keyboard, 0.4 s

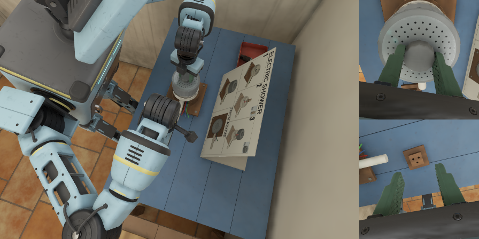R -48 682 195, 0 100 -1, -31 -1 -95, 44. L 16 742 454, -1 100 0, 83 1 -55, 38. Base. Camera 920, -1 94 34, 100 1 0

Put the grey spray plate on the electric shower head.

L> f10 w1 x10
